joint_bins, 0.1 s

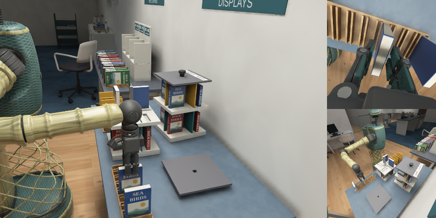R joints 123 102 58 101 -97 -92 6, 497 -788 139, 0 0 -100, -10 -100 0, 34. Torso joints 604. Base. Camera 275 -1562 725, 38 84 -39, 92 -40 4

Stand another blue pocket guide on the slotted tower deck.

128 128 128 128 128 128 128 0 128 128 128 128
